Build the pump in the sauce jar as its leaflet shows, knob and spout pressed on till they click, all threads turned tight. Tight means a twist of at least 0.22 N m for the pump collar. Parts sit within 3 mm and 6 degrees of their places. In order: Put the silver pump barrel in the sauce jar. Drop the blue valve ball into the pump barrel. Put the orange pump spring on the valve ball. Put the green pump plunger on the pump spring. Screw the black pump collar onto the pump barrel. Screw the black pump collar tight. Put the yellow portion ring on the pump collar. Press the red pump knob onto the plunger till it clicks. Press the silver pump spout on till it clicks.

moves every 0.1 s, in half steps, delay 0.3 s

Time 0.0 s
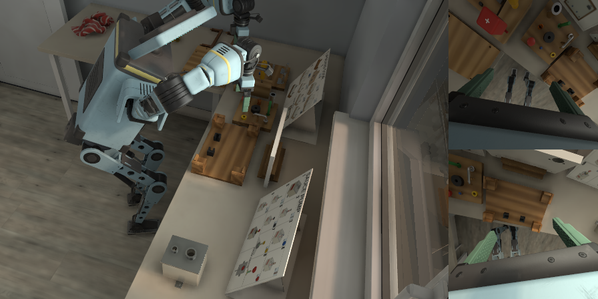C547 R533728528500600499517499401110e473685480 L533734625500600500518500402110e481699679

hold
R500496500 L500494500e506506500
R500482500e496482501 L500482500e515516502
R497468500e493466504 L499468499e520512501
R497456500e491456505 L497456500501500499500e517502495
R500446500500500497500e493454507 L499446501e515494490
R500446500e493454507 L500448500e511486488
R500456500e494456505 L500456500500500500500e503478492
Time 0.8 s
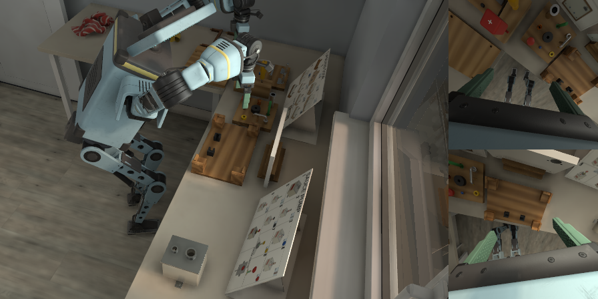C547 R532721528500600499517499401110e472678481 L533727625500600501518500402110e485701678

R500462500e496458504 L500460500e499470496
R499458501e496456504 L500458500e496464496
R499458501e496454504 L500458500e493460495
R500460500e496454504 L500460500e493458495
R501460499e496454504 L500462500e492460494
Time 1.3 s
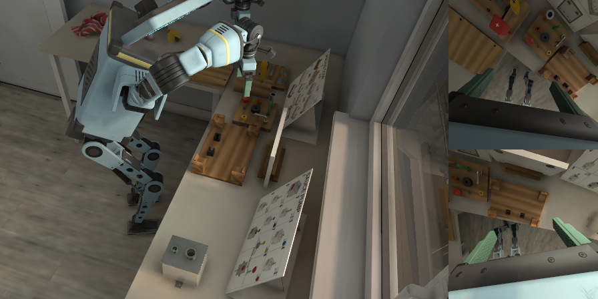C547 R532708528501600499517499401110e470666483 L533713625501600500518500402110e486694676

R503468500e498456504 L503470500e493464495
R503484500500500503500e501464504 L503486500e493474498
R504500502e504484502 L503500500499500501500
L503506500
hold
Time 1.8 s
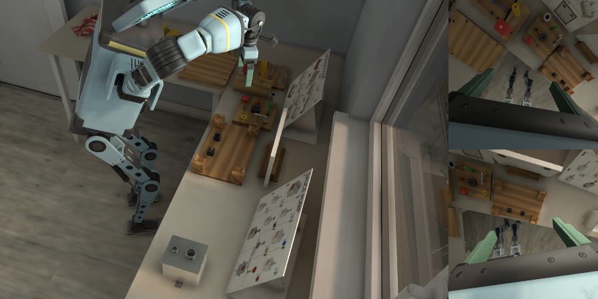C547 R532698528500600499517499401110e470654484 L533705625500600501518500402110e484684674

R499494499
hold
L500498500
B501498497
B502494492
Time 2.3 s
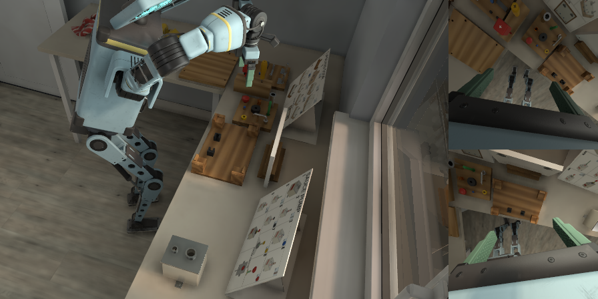C547 R532699528500600499517499401110e470654484 L533705625500600500518500402110e484684675

B503491486
B503487481
B504483475
B506480471
B507477466
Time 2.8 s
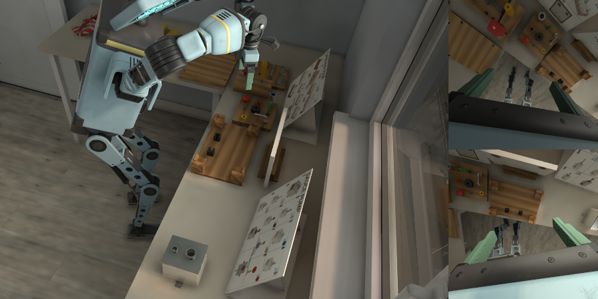C547 R532699520500600499513499401110e468654478 L536705617500600500514500401110e489684668

B507474462
B507472458
B508470454
B508467451
B509465449
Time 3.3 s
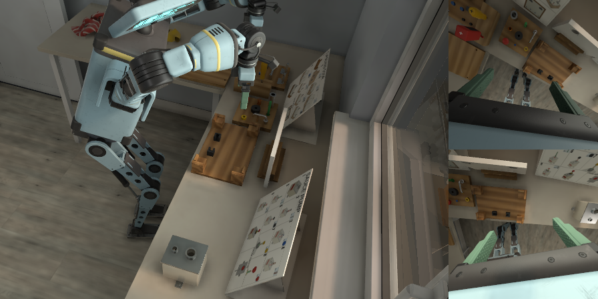C547 R526699487500600499497499400110e458654458 L545705582500600500498500400110e505684644

B509464447
B509463445
B510462444
B510462443
B509461443
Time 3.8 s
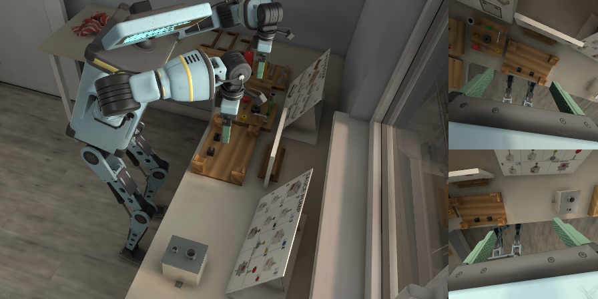C547 R513699450500600499479499402110e439654432 L549705540500600500480500402110e522684604

B509462444
B510462445
B509463446
B509465448
B509467451
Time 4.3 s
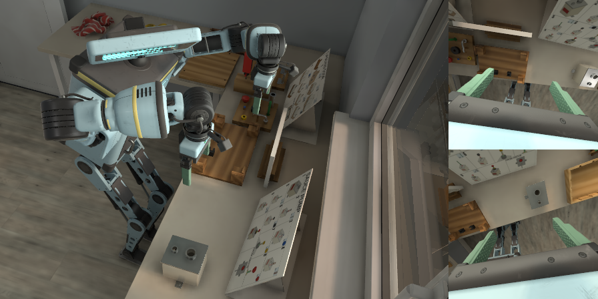C547 R488699410500600499458499409110e412654408 L543705490500600500459500409110e531684558

L500498503500500500500 B508469453
B507471457
B507474461
B506477465
B506480470
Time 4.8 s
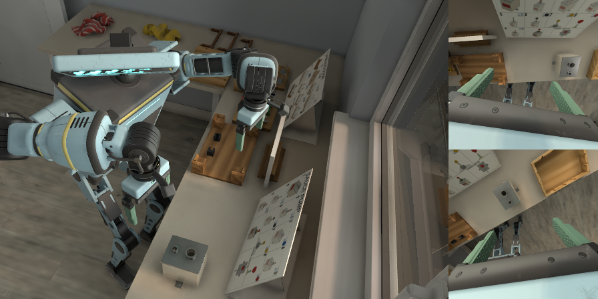C547 R458699378500600499441499419110e386654393 L529705446500600500442500419110e530684519

B505483475
B504486480
B503490485
L500500503 B502494490
B501497495
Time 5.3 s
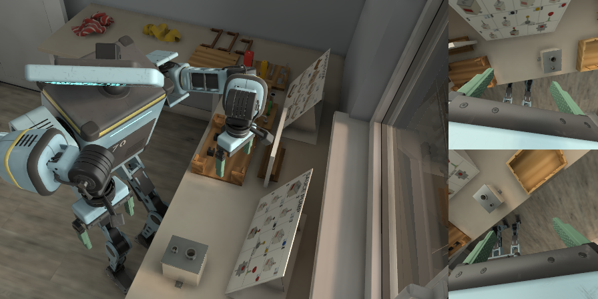C547 R442699366500600499433499425110e369654387 L519705426500600500434500425110e526684495

hold
hold
hold
hold
L503510521500498500460e515496526
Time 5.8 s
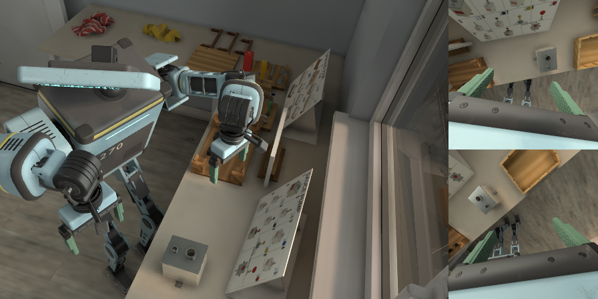C547 R439699364499600499432499427110e366654386 L517705423500600500433500426110e526684492

L509522546500496500460e531494556
L515534577500496500460e541488589
L521544602500494500462e541478619
L521550615500494500500e539490634
L523552619501494501500e535516627
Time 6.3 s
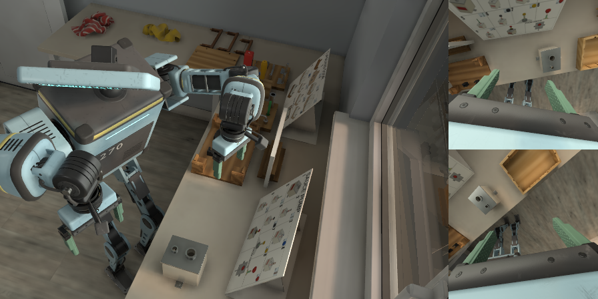C547 R439699364499600499432499427110e366654386 L518710432500600500434500424075e531682503

L525550619501492501500e529534624
L527548621501492501500e521544623
L527544621501492501500e509546625
L528544622500492500500e495544624
L530542621501492499500
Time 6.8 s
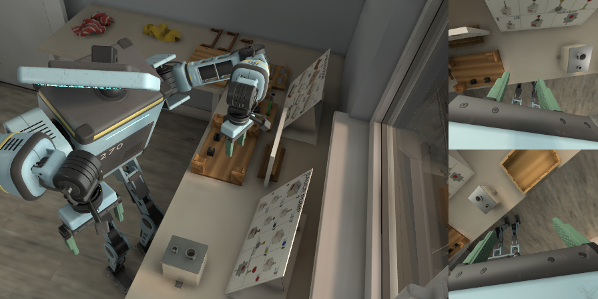C547 R439699364499600499432499427110e366654386 L525724465500600500440500420052e540687539

L531540622503492500500
L532538621501492501500
L535538621500490500500
L536536623500490500500
L536532623500492500500
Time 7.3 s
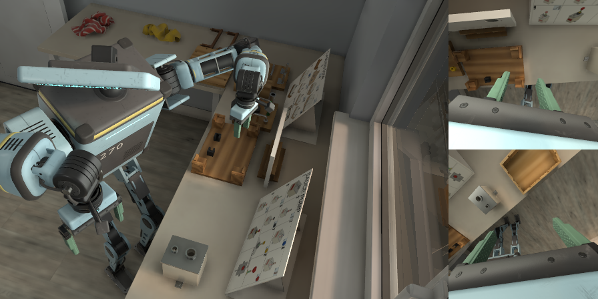C547 R439699364499600499432499427110e366654386 L534736502500600500447500415052e535701573

L536530623501492499500
L538528621501490499500
L541526621503490500500
L544526622501490501500
Re500500500 L546526622500490500500e428504545
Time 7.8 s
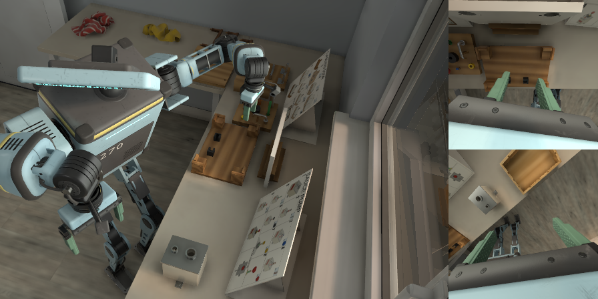C547 R439699364499600499432499427110e366654386 L545745536500600499455499411052e514716600

L545524620501492499500e432478538
L547524619501492499500e443462529
L551526618501492499500e462474518
L554528618501492499500e477494510
L552532617500492497500e488500505
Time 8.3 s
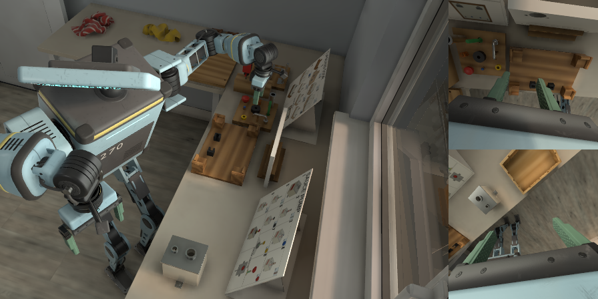C547 R439699364499600499432499427110e366654386 L555752567499600500462499408052e495714612

L554536615500492497500e504502499
L556540611500494500500e517502493
L553548600500494500500e526502487
L549552588501494499500e529504485
L537554566501494499500
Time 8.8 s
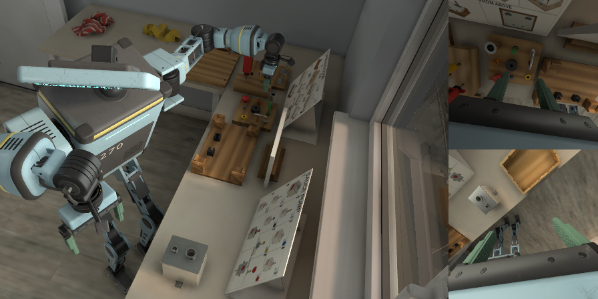C547 R439699364499600499432499427110e366653386 L569761599499600499468499405052e494713612

L527552543
L517544519501498499500
L510530505
L503516500
hold
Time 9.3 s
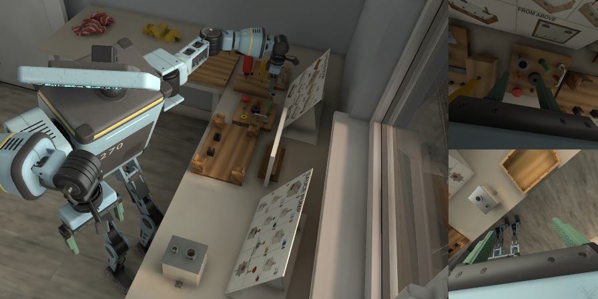C547 R439699364499600499432499427110e366654386 L578775616499600500472500404052e501715609

hold
hold
L507512496
L512524492
L510534494
L506536498499500499500
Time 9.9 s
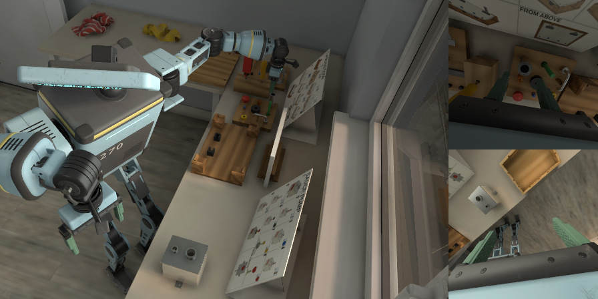C547 R439699364499600499432499427110e366654386 L578778616500600500472500404052e502715608

L500528500
L500518500
L500510500
hold
hold
